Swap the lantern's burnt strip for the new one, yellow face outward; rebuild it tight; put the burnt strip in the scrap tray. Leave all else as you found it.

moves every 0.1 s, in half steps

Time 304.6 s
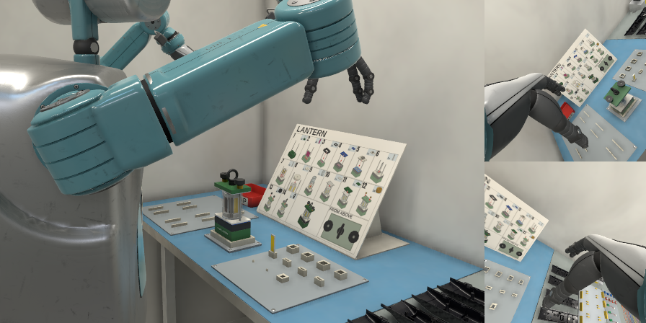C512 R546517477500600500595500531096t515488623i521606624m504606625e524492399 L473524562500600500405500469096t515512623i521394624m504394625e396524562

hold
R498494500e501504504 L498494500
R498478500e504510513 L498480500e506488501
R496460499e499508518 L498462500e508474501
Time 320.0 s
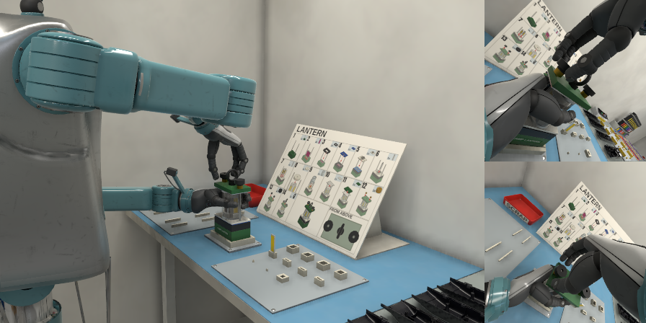C512 R491572546500600500585500553041t515519624i524575625m507575625e495519464 L499587531560500420420500440018t516466624i524426625m506441625e385578530

L500506502t503474488i499512497
L498512502t502477490i499509498
L498516502i499507499
L496522501
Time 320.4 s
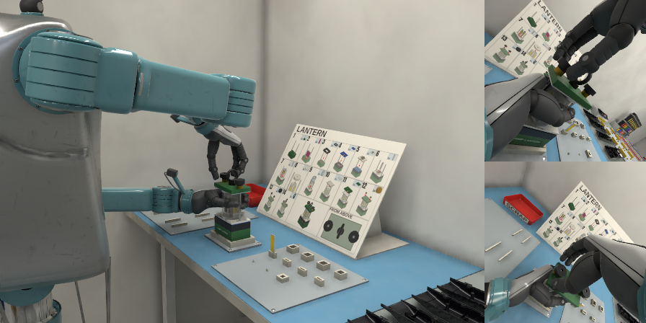C512 R491572546500600500585500553041t515519624i524575625m507575625e495518464 L500588531560500420420501440009t518462622i523432623m508444624e385578530

L496526499
L496526499t500476490i499508499m497512494
hold
hold
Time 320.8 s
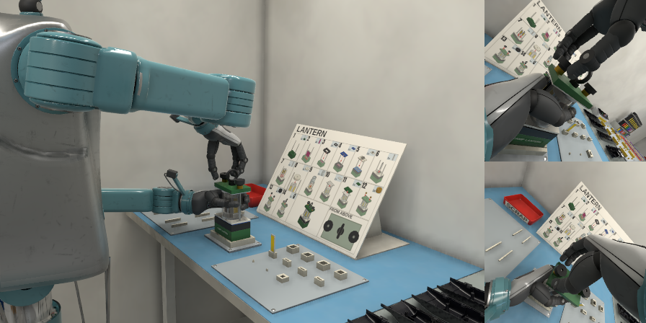C512 R491572546500600500585500553041t515519624i524575625m507575625e495519464 L500588531560500420420502440009t520462622i524432624m507444624e386578529

L496524501
hold
R504500503
R506500503
hold
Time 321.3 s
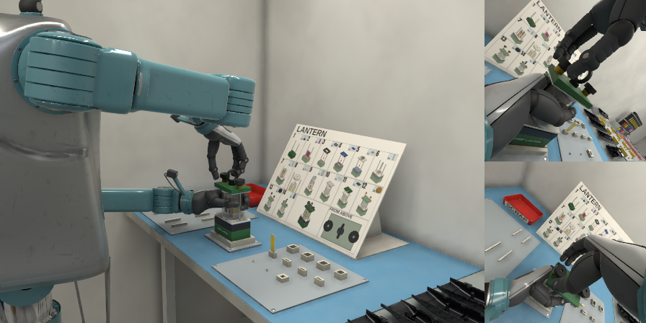C512 R491572546500600500585500553041t515519624i524575625m507575625e495519464 L500588531560501420420502440009t520462622i524432624m506444624e386578530

hold
hold
R511504508
R520506511
R530506505
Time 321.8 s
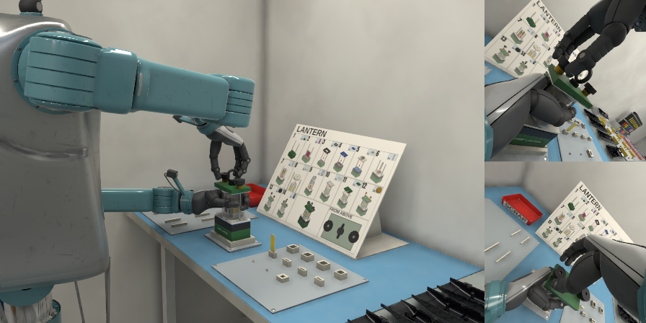C512 R493572547500600500585500553042t515518624i524575625m507575625e495519464 L500588531560501420420502440009t520462622i524432624m506444624e386578530

R537502498
R542502505t500504500
R539500521t500507500
R526500539t502510500
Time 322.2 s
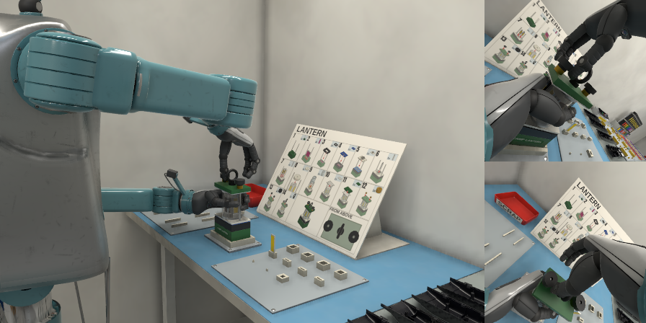C512 R500572548500600500585500553048t511512624i524575625m507575625e496519463 L500588531560501420420502440009t520462622i524431624m506444624e386578530

R504500549t505511500
R477502541t507508500
R458502519t507503500
R463502492t502499500e502496498
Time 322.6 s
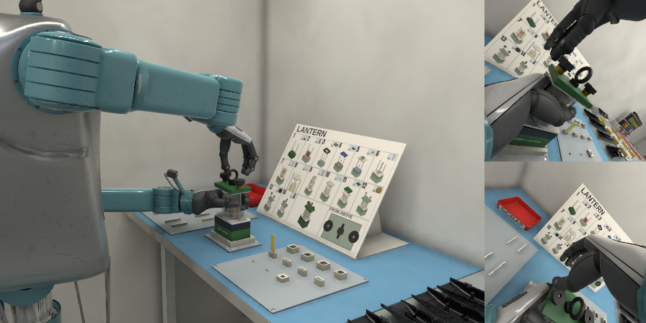C512 R497572555500600500585500553037t516523624i524575625m507575625e489519469 L500588531560501420420502440009t520462622i524431624m506445623e386578530

R474502473t499496500
R491502466
R506502466t496495500
R523502473t494496500
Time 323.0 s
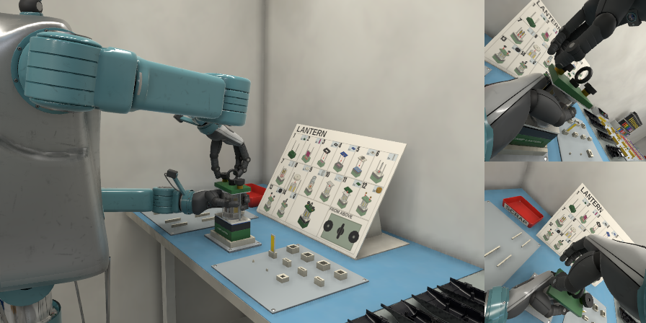C512 R493572550500600501585500553039t520521624i524575625m507575625e494518465 L500588531560501420420502440009t520462622i524431624m506445623e386578530

R539502484t493498500
R544500503t493502500
R541500521t495506500
R524500538t499509499
